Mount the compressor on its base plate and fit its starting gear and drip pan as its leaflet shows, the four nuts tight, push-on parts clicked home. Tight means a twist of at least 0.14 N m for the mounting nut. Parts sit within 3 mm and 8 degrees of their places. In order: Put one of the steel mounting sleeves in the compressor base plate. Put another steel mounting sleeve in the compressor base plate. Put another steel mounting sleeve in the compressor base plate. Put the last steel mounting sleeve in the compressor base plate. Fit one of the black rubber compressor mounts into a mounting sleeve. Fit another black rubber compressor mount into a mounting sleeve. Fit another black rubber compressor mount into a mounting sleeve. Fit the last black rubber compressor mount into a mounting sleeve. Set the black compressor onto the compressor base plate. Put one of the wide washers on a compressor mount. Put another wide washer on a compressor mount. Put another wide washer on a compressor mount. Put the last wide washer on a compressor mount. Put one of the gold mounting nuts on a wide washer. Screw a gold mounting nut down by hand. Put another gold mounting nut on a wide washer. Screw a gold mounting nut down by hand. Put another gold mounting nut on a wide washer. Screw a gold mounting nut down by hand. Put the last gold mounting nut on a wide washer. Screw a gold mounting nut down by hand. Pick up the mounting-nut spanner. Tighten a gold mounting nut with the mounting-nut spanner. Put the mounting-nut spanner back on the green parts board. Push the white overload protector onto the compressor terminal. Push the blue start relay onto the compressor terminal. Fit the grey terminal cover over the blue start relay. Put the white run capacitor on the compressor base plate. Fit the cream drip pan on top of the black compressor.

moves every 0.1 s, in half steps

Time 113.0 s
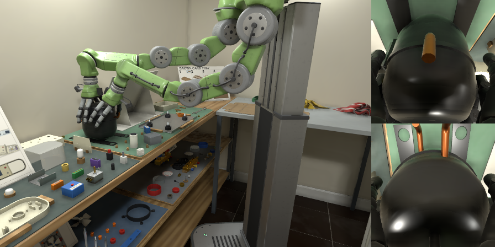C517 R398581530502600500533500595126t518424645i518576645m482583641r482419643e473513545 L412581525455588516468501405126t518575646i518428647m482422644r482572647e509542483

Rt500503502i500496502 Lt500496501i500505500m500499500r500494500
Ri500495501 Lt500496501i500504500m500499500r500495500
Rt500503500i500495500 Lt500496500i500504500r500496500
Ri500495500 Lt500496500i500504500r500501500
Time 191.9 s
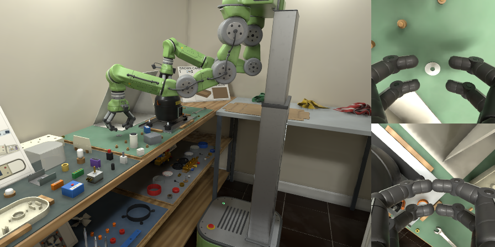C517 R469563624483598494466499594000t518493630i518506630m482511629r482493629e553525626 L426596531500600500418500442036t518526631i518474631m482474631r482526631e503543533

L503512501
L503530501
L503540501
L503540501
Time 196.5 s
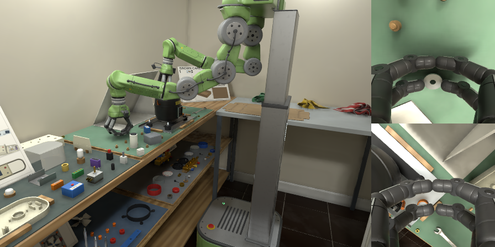C517 R468564624483598494466499594000t518493630i518506630m482511629r482493629e553525626 L426601531500600500417500444000t518509630i518496630m482481631r482519631e504545533

L509438520500540500500
Rt500501499 L515420533500562500500
L526418548500580500500
L538426560499590498500
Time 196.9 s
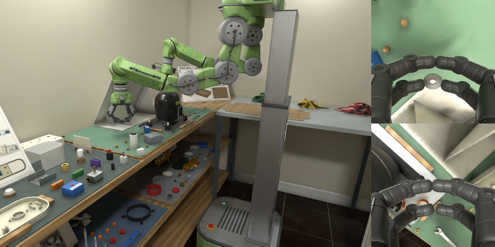C517 R468564624483598494466499594000t518493630i518506630m482511629r482493629e553524626 L429587537499600500402499482000t518509630i518496630m482481631r482519631e506540536

L551448569499590498500
L561470573499588498500t500498500i500503499
L565498576499590498500
L564518579501592497500
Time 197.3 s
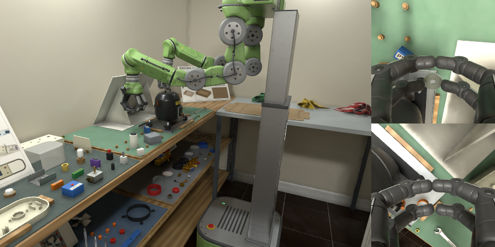C517 R469563624483598494466499594000t518493630i518506630m482511629r482493629e553524626 L441580552499600500411499545000t518509630i518496630m482481631r482519631e515536540

L556538576501592497500t500498499
L546550567502588499500
L533548553502572499500t500499499i500502498
L521538537500550500500m500503498
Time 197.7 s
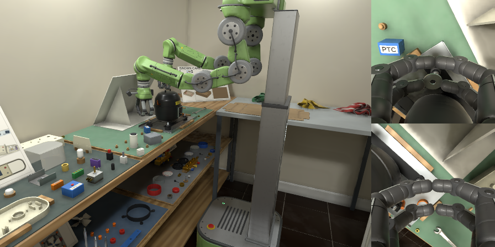C517 R469564624483598494466499594000t518493630i518506630m482511629r482493629e553524626 L450589566500600500454500589000t518509630i518496630m482481631r482519631e523539543

L511520519500528500500
Li500502499
hold
Lm500503499
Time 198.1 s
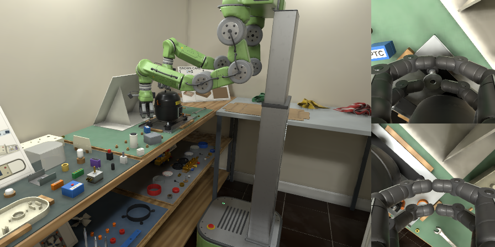C517 R469563624483598494466499594000t518493630i518506630m482511629r482493629e553524626 L451592569500600500465500594000t518509630i518496630m482481630r482519631e524540544

Rt500502500i500497499
L503500501
Rt500502499 L502506499503500501500
L501512497505500502500
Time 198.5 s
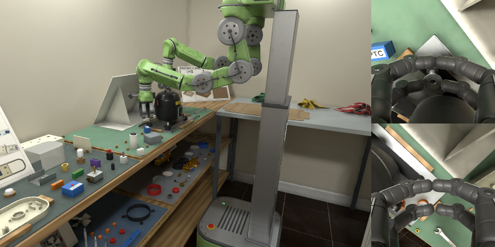C517 R469564624483598494466499594000t518493631i518506631m482511629r482493629e553525626 L451593569500600501465500594000t518509630i518496630m482481630r482519631e524541544

L501514497t500498499i500503499
L502514499
L503514501
L503514501
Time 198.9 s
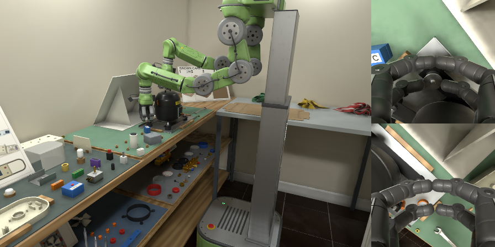C517 R469563624483598494466499594000t518493630i518506630m482511629r482493629e553525626 L451596568500600502465498594000t518509630i518496630m482481630r482519631e524542543

L502508499t500499499
hold
Li500502498
hold
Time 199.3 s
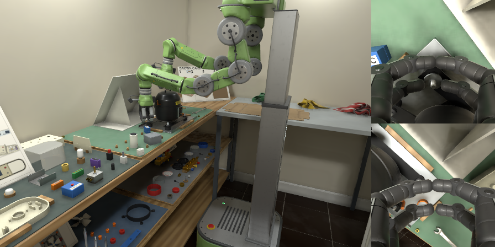C517 R469563624483598494466499594000t518493630i518506630m482511629r482493629e553524626 L451597568500600502465498594000t518509630i518496630m482481630r482519631e524543543

hold
Ri500498498 Lt500499499i500501499
Rt500501499 Lt500505501i500493501m500499500r500500499
Lt500513502i500483501m500495500r500504499
Lt500516501i500479501m500493500r500506500
Li500484500r500506500
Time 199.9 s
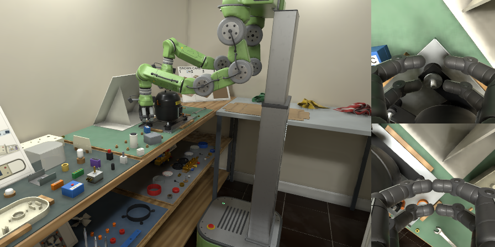C517 R469563624483598494466499594000t518493630i518506630m482511629r482493629e553524626 L451597568500600502465498594027t518523631i518480631m482477631r482523630e525543543

Li500492500
hold
hold
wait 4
R516496521497522497500t500500499i500499499e505510506 L503488501
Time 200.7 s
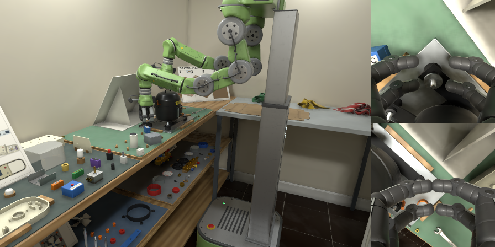C517 R469563624483598494466499594000t518493630i518506630m482511629r482493629e553524626 L451597568500600502465498594035t518526631i518475631m482474631r482525630e525543543

R530496543493548494500t500493501i500506501m500505501r500493501e510518513 L503476501e496486502
R547500565491570491500t500485501i500516501m500512501r500485501e520516520 L503474501
R555504578491582489500t500482501i500520501m500515501r500482501e526508523 L503478501
R557516584491588489500e529512524 L503488501
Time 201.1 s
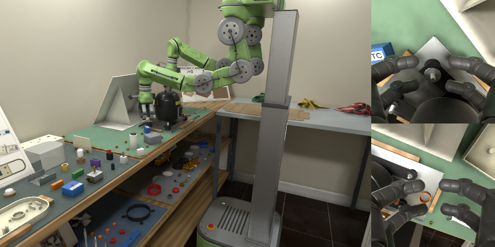C517 R477564636486599496511506599023t518480631i518518631m482520630r482482630e558528629 L451593568500600502465498594035t518526631i518475631m482474631r482525630e524540543

R556524585491588489500e528514523
R556532585493584490500i500503500r500497500
R552536582494582492500
R551542580496580491500 L502498499
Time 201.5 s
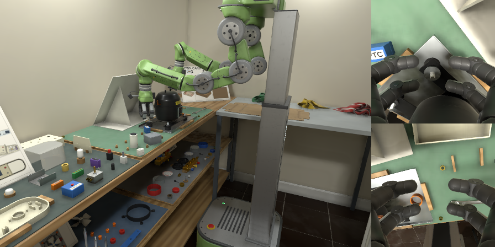C517 R488570654490599497567509573037t518473631i518526631m482526630r482474631e564532633 L451592569500600502465498594035t518526631i518475631m482474631r482525630e524540543

R551544580496580491500
R551548578496580491500
R548550577499582492500
R545552576499588492500
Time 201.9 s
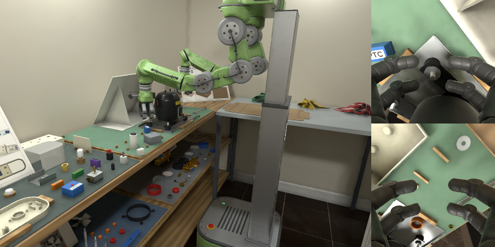C517 R499580671495600498597506522037t518473631i518526631m482526630r482474631e567539637 L451592569500600502465498594035t518526631i518475631m482474631r482525630e524540543

R544554574499590494500
R540554570501592493500
R538552564501588493500
R529542550502572495500
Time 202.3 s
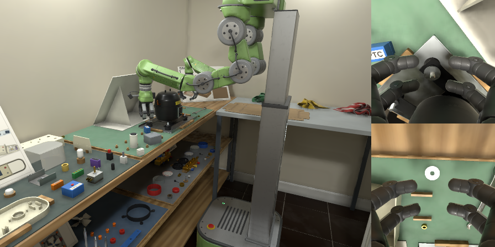C517 R506590684498600499593501464037t518473631i518526631m482526630r482474631e568546642 L451592569500600502465498594035t518526631i518475631m482474631r482525630e524540543

R520528535503552497500
R512514517502528499500
R504504505
hold
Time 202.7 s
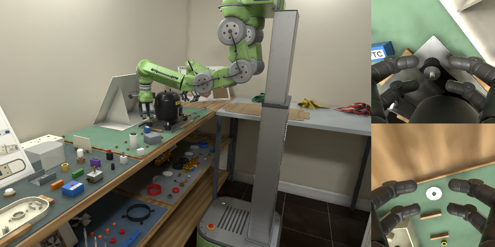C517 R510596691500600499577500436037t518473631i518526631m482526630r482474631e568548643 L451592569500600502465498594035t518526631i518475631m482474631r482525630e524540543

R501498497502500499500
hold
hold
hold
hold
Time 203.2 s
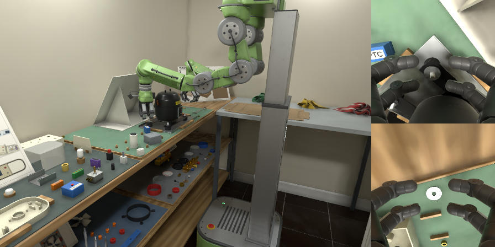C517 R510596691500600500577500436037t518473631i518526631m482526630r482474631e568548643 L451592569500600502465498594035t518526631i518475631m482474631r482525630e524540543

R501498497
R498498496 L501498497
hold
hold
hold
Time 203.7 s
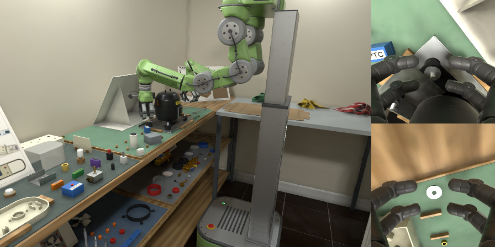C517 R509596690500600500577500436037t518473631i518526631m482526630r482474631e568548643 L451592568500600502465498594035t518526631i518475631m482474631r482525630e524540543

R503518497
R503536497
R504544498
R502538499499500503500
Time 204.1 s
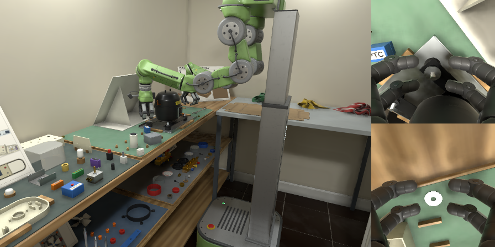C517 R510602690501600500577500436037t518473631i518526631m482526630r482474631e569551642 L451592568500600502465498594035t518526631i518475631m482474631r482525630e524540543

R502522499
hold
Ri500499500
hold
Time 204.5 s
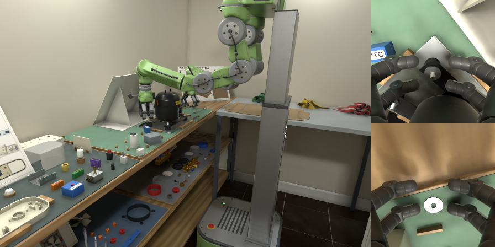C517 R510605690499600499577500436037t518473631i518526631m482526630r482474631e569552642 L451592568500600502465498594035t518526631i518475631m482474631r482525630e524540543

Rt500505500i500497500m500497500r500503500
Rt500506500i500495500m500495500r500505500
Ri500495500r500505500
Ri500495500m500495500r500505500
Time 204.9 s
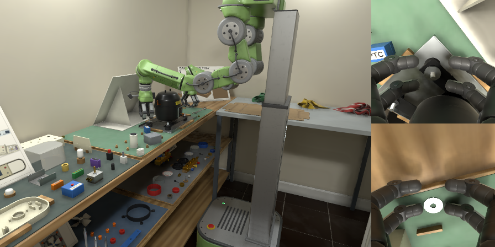C517 R510605690499600499577500436027t518479631i518522631m482522630r482479631e569552642 L451592568500600502465498594035t518526631i518475631m482474631r482525630e524540543

Rt500502500i500495500m500495500r500505500
Ri500495500m500495500r500505500
Rt500503500i500495500m500495500r500505500
Rt500503500i500495500m500501500r500500499
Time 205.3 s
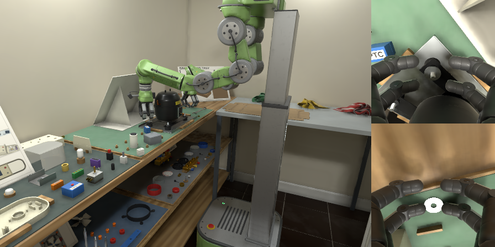C517 R510605690499600499577500436019t518481631i518516631m482519631r482482631e569552642 L451592568500600502465498594035t518526631i518475631m482474631r482525630e524540543

Rt500504499i500495500m500500499r500500499
Rt500504499i500495500m500500499
Rt500504500i500495500
Rt500503500i500495500
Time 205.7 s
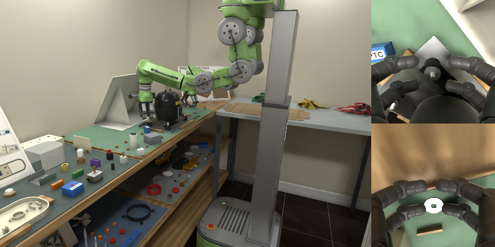C517 R510605690499600499577500436008t518486630i518510631m482519630r482482630e569552642 L451592568500600502465498594035t518526631i518475631m482474631r482525630e524540543

Rt500503500i500495500
Rt500503500i500495500
Rt500503500i500496500
Rt500503500
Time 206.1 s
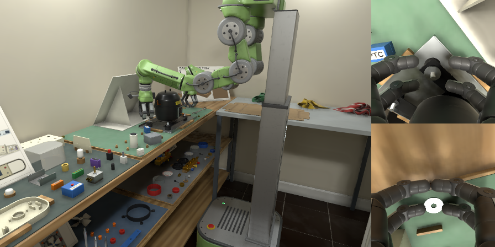C517 R510605690499600499577500436000t518490630i518505631m482519630r482482630e569552642 L451592568500600502465498594035t518526631i518475631m482474631r482525630e524540543

Rt500503500
Rt500503500
Rt500503500
Rt500503500
Rt500504499
Rt500500498i500497498m500498499r500502499
Rt500501498i500495497m500496499r500504499
Rt500501499i500499499m500500501r500500501
Ri500497498m500497499r500503499
Ri500497498
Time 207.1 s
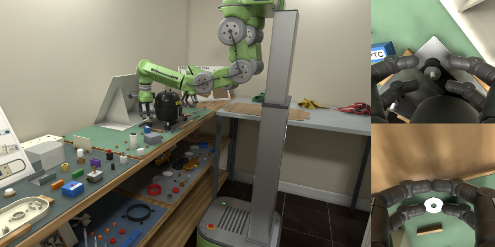C517 R510605690499600499577500436000t518492630i518505630m482519631r482482631e569552642 L451592568500600502465498594035t518526631i518475631m482474631r482525630e524540543

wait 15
Ri500497498
hold
hold
Rt500501499
hold
hold
hold
hold
hold
hold
hold
hold
hold
R502488499
R500476496
R494468476502502499500
R488470448500506500500
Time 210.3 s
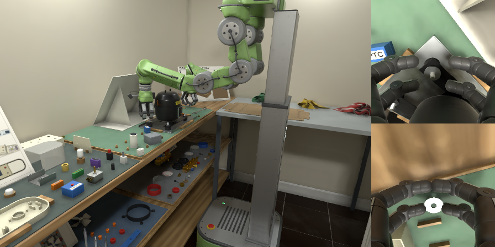C517 R509601688499600500577500436000t518492630i518505630m482519631r482482631e569551641 L451592569500600502465498594035t518526631i518475631m482474631r482525630e524540543

R484474420500510500500
R481478399500514500500
R482480387499516498500t500501499
R488480385497518499500
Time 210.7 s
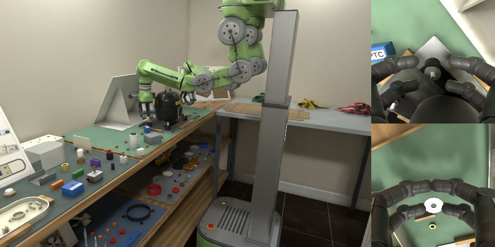C517 R505596669500600501570501429000t518492630i518505630m482519631r482482631e572551634 L451592568500600502465498594035t518526631i518475631m482474631r482525630e524540543

R494482384498518501500i500498498
R500484384498520501500
R507484383497520499500
R509486384497522499500i500498499
